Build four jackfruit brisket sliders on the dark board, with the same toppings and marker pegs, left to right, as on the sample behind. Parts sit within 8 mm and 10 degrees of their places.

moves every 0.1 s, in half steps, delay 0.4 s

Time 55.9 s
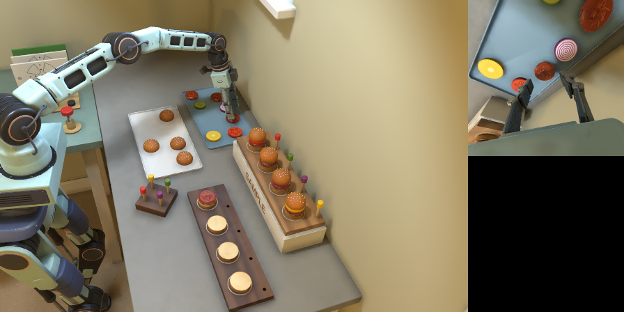C543 R509746573527596494521500598068e424655523

R500526500
R500516500
R500506500
R500502500
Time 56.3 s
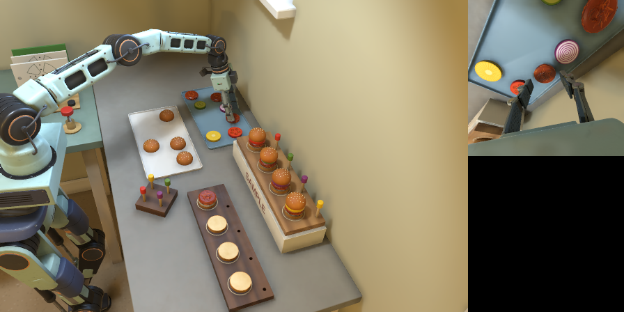C543 R509750573527596494521500598068e424659523

hold
hold
R500500500500500500483
hold
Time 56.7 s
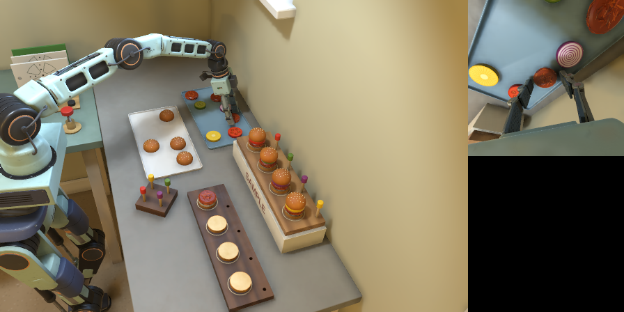C543 R509753573527596494521500598068e424660524

hold
hold
hold
hold
R500490500
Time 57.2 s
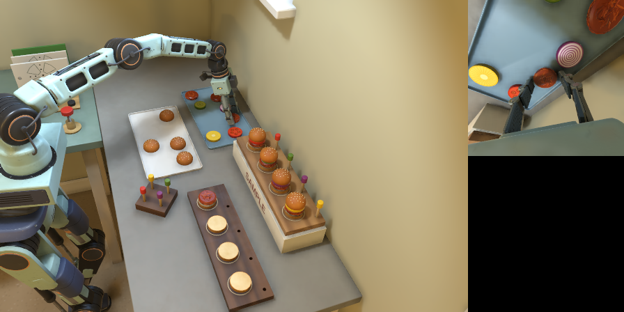C543 R509754573527596494521500598059e424660524

R500474500
R497450490
R495428473
R496420451
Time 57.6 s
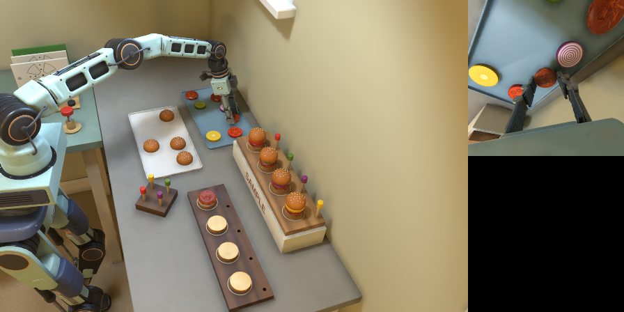C543 R509753573527596494521500598052e424660524

R494430425
R492450406
R491462398
R492474392
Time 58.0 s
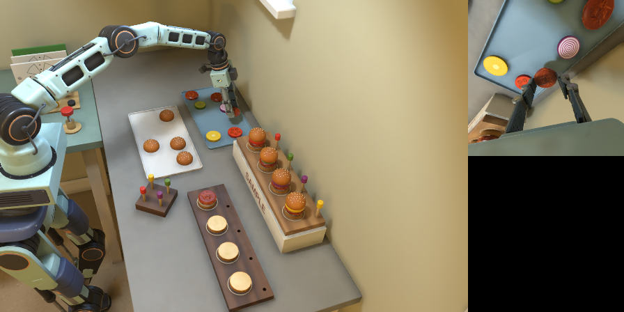C543 R508741570527596495520500598052e422650523

R490484390
R490492390
R492496390
R492498390
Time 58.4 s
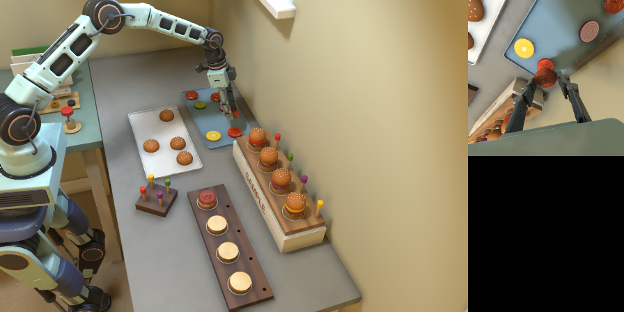C543 R507731549527596495520499598052e417627515

R492500392
R490502392
R490502392
R492502392
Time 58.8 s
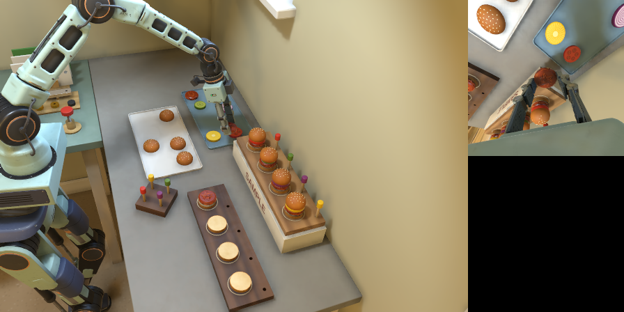C543 R505729525527596495520499598052e415614505

R492502392
R492502390
R492502392
R492502390
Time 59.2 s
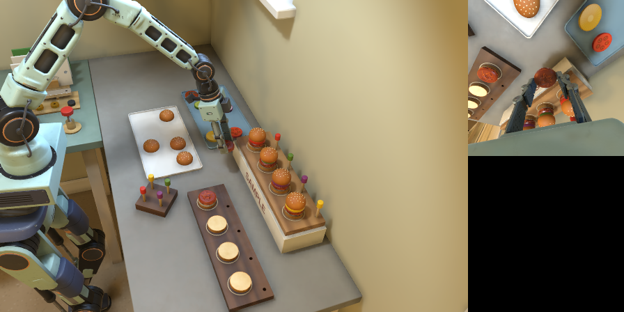C543 R502729502527596495520500598052e415606493

R492500390
R494502392
R494506392498500500500
R492516392
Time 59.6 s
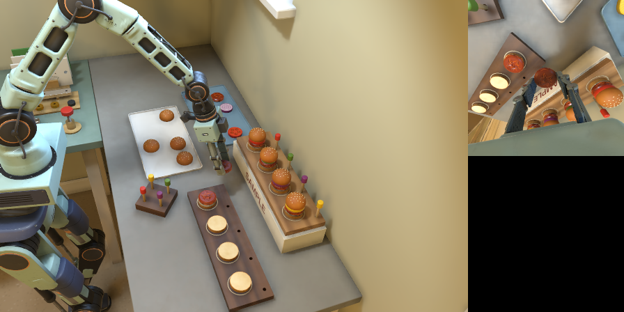C543 R500729475527596495521500598052e417600477

R491528398
R495540417
R497548449
R499540478
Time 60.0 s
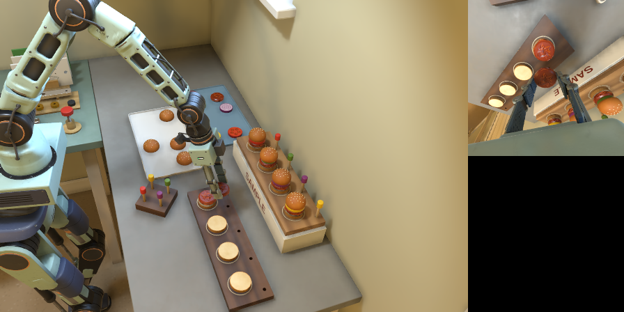C543 R498731452527596494520500598052e418599464

R499522494
R500506500
hold
hold
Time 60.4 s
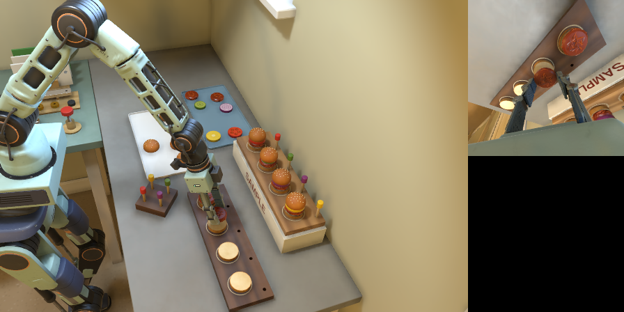C543 R497739439527596495521500598052e423602456

R502514500
R502526500
R500524500
R500512500
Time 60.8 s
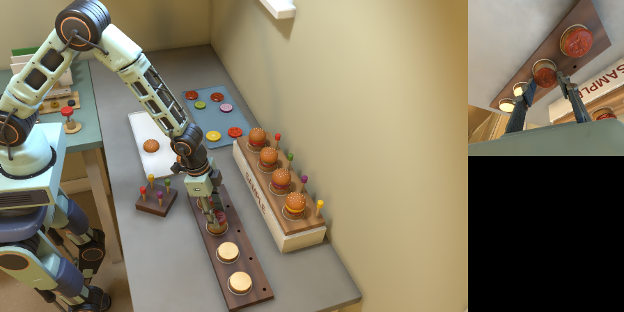C543 R497741439527596494521500598052e425603455

hold
hold
hold
hold
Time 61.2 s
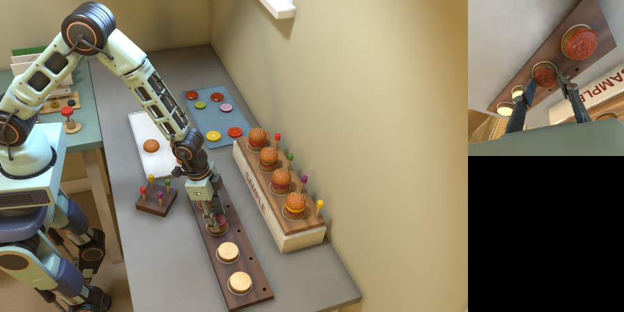C543 R497745439527596494521500598052e427606455

R500502500500500500515
hold
R500500500
hold
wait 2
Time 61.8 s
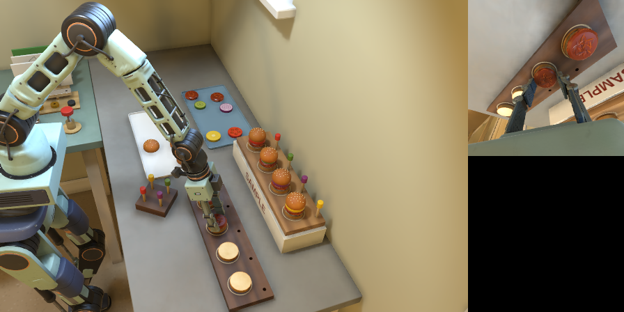C543 R497746439527596494521500598056e427606454

R500492500
R500476500
R498466512
R497466536500498500500
R497478566500492500500
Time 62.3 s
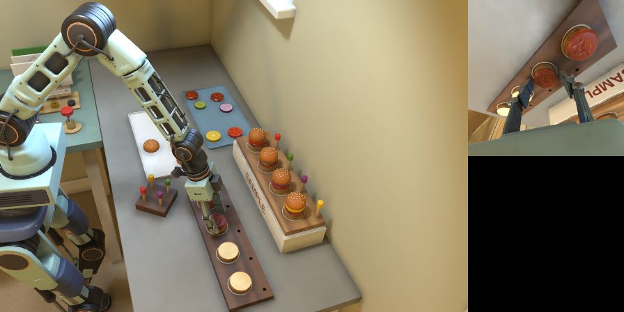C543 R497745439527596494521500598068e427606454

R498490593500488498500
R496500606500484498500
R495502612500484500500
R494504610500484500500
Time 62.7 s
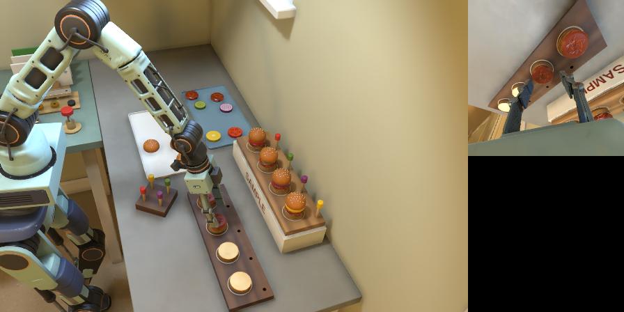C543 R497739442527596495520500598068e423602457

R496504608500484498500
R496504610502484498500
R496504610502484498500
R496504608500484498500
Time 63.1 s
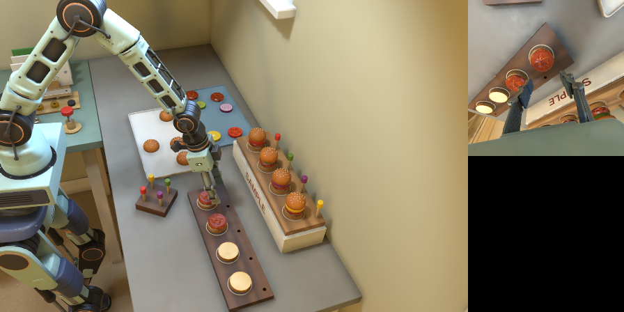C543 R496738467528596498508500600068e421602471

R496502610500482498500
R496502610502482498500
R496504610502484500500
R496504608500484500500
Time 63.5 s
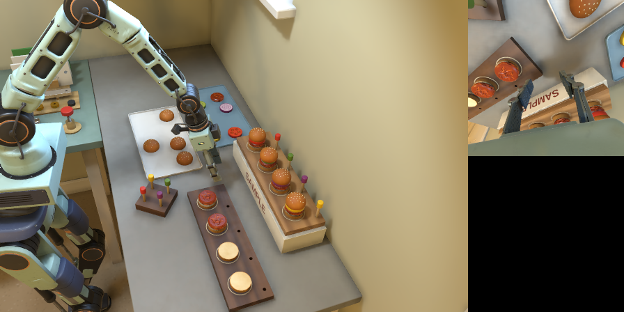C543 R496739491530596502496500600068e419604483

R496502608500484498500e489522553
R494502608502484498500e489524551
R494502610502484498500e492526545
R496504608500484498500e494530544
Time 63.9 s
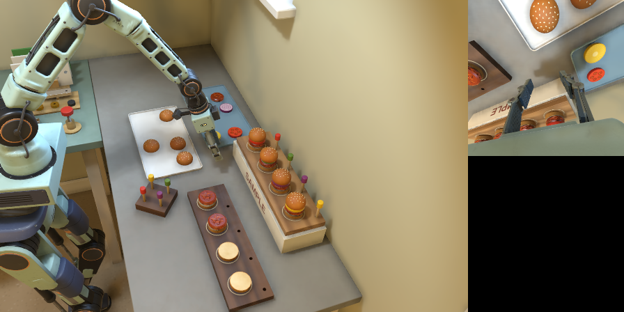C543 R495740512530595505485499599068e418607491

R498502609500484498500e495532542
R496502610502484498500e497536542
R496504608502484498500
R496504608502482498500
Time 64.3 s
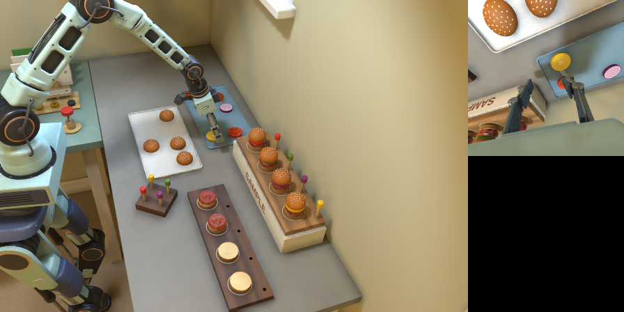C543 R494741539530595509472500596068e415614505

R496502610502482498500
R496502608502484498500
R496502610500484498500
R495504612501484496500
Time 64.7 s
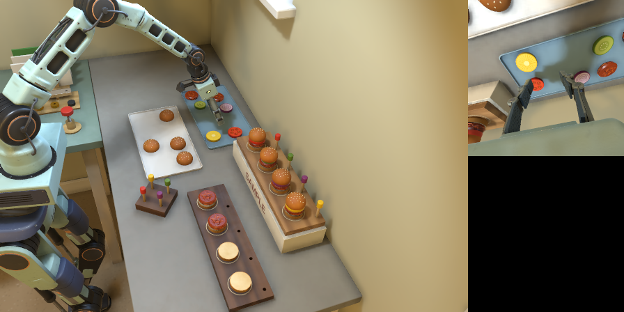C543 R494741560529595512462500592068e415620512

R496504610503484496500
R497508596502486498500
R500514577502490498500
R499516550502494498500
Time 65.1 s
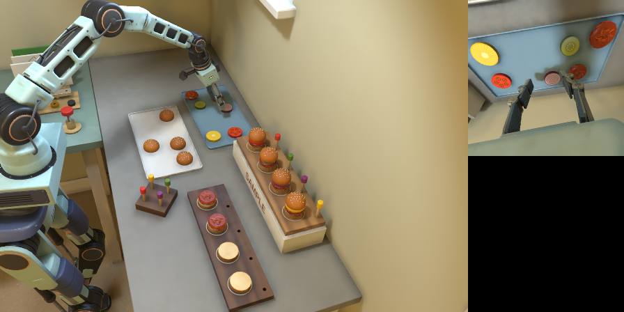C543 R493742587528595516449500586068e416637523

R501508522
R503502504
R502502500
hold
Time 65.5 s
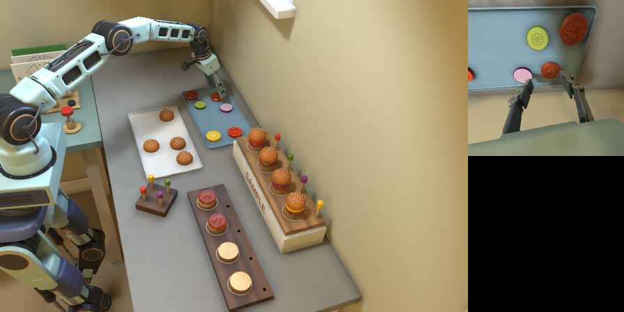C543 R492745604527594518442501582068e417652527

hold
hold
hold
R500508500
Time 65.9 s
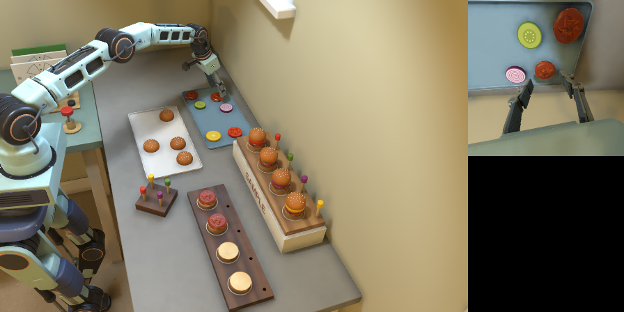C543 R492746607528594520441500581067e418656528

R500516502
R502528502
R502530502
R500526500
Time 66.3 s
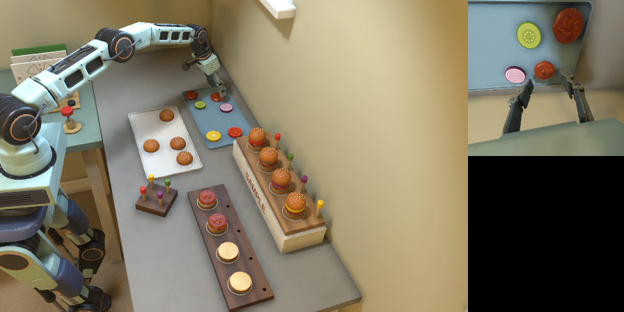C543 R492746607528594520441500581067e418656528

R500514502
R500508500
hold
hold
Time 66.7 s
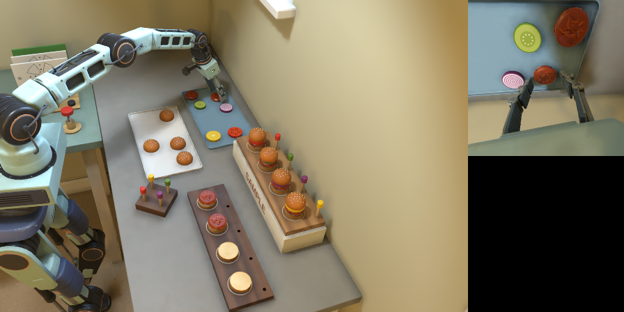C543 R492752607528594520441500581068e418661529

hold
R500500500500500500483
hold
hold
hold
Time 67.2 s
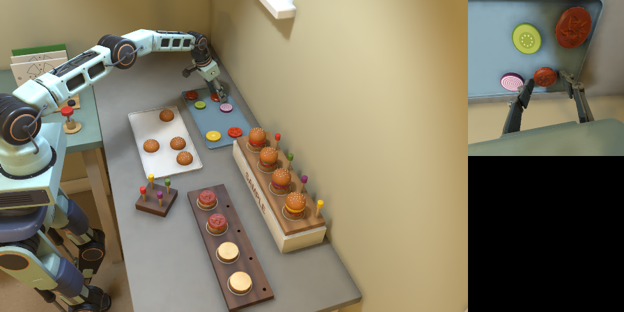C543 R492753607528594520441500581068e418662529

hold
hold
R500490500
R500476500
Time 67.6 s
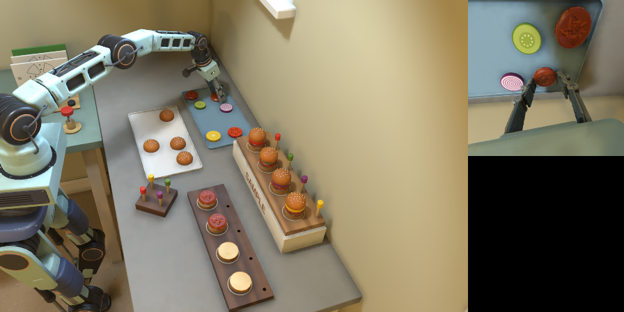C543 R492753607528594520441500581053e418662529

R499452490
R502430472
R503424448
R504436424
R506454408
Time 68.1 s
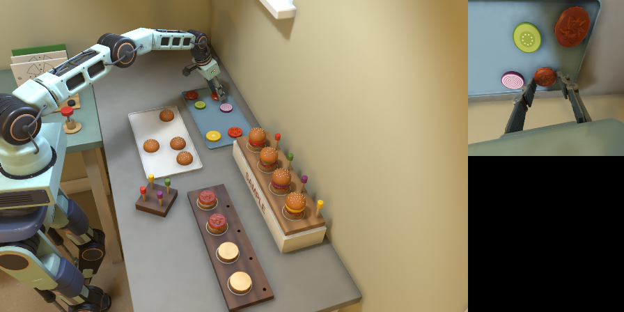C543 R492751607528594520441500581052e418660528

R507468400
R508482396
R508490392
R508494392
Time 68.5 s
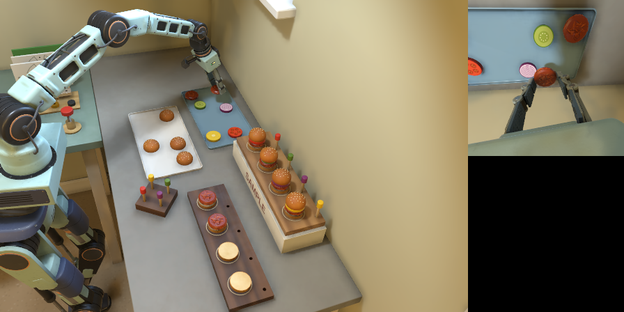C543 R493736597528594520441500581052e416638523

R508498392
R508502394
R508504394
R510502392
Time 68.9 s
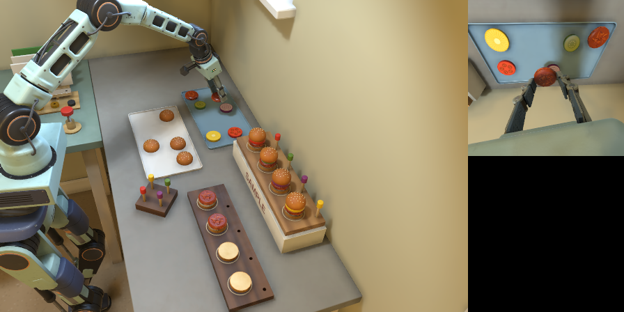C543 R495731574528594520441500581052e416620511

R510502394
R510504392
R508504392
R508504392
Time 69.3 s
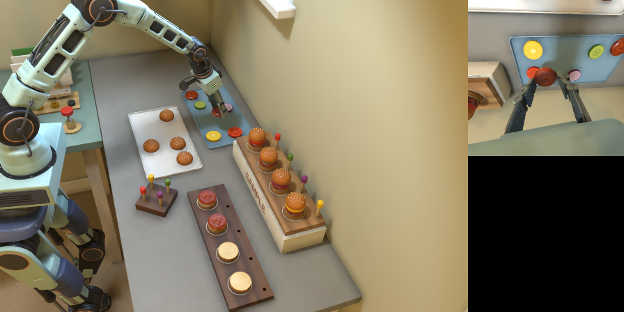C543 R496731548528594520441500581052e419609494

R508504392
R508504394
R510504392498500500500
R510504396
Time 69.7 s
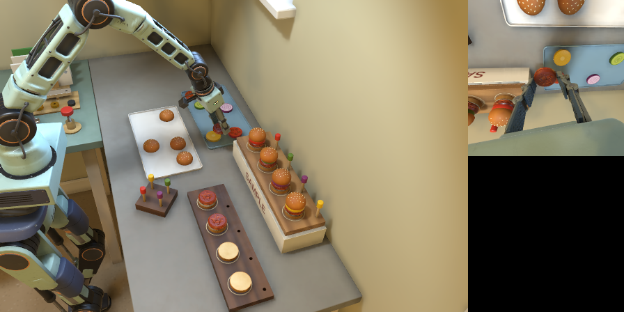C543 R498732525528594520441500581052e421604479

R508504396
R508502392
R508502392
R510504394
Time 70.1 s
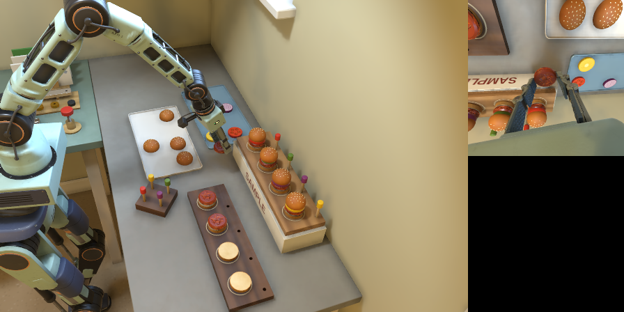C543 R500732502528594520441500581052e423602464

R510504394
R510504394
R508502394e497508445
R508504394
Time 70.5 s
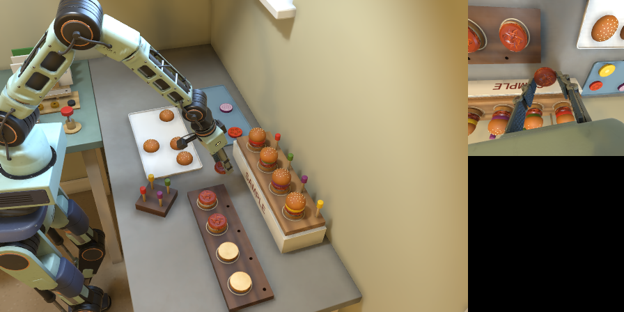C543 R501733481528594520441500581052e423602453

R510502394498500500500
R508504394
R508504392
R510506394
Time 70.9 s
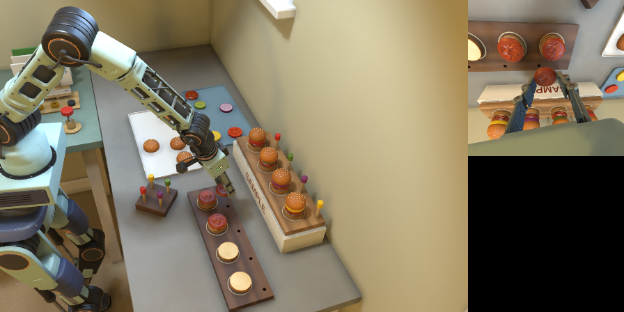C543 R503734455528594520441500581052e422604436

R510510396
R507520412
R506528440
R504528468
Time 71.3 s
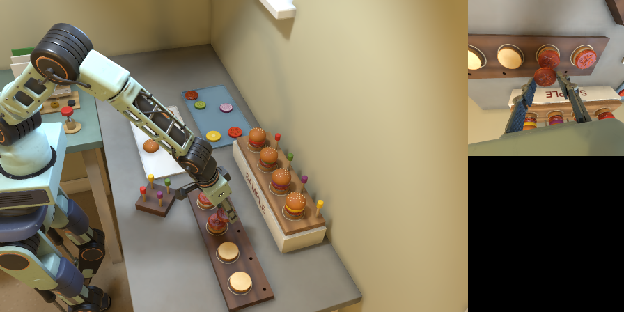C543 R504734435528594520441500581052e421607426

R502518488
hold
hold
hold
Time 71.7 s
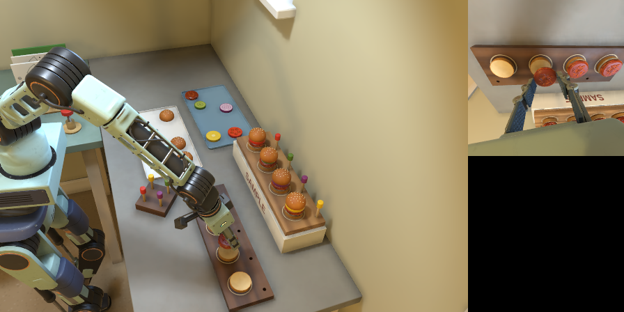C543 R506739416528594520441500581052e421613416

R500514500
R502528500
R502526500
R500514500
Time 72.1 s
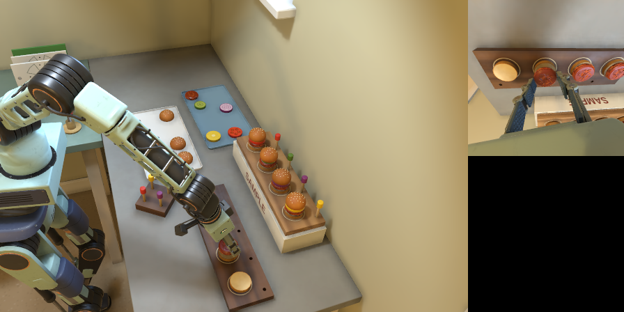C543 R506741415528594520441500581052e422615415

R500504500500500500497
hold
hold
hold
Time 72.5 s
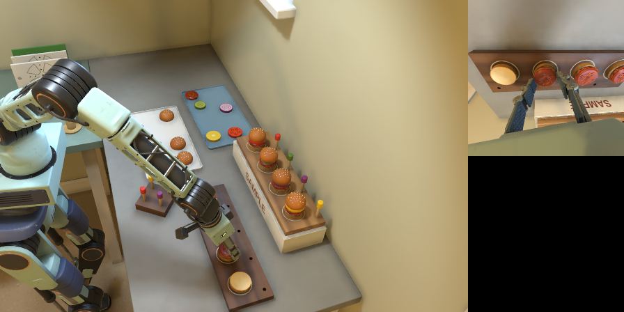C543 R506745415528594520441500581053e424617414

hold
R500502500500500500515
hold
hold
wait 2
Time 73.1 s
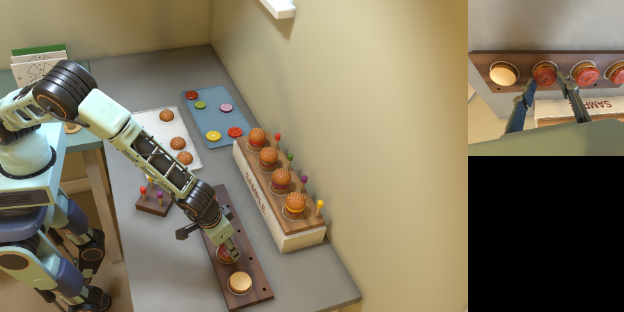C543 R506745415528594520441500581052e424618414

hold
R500490500
R500476502
R496466514
R491468535
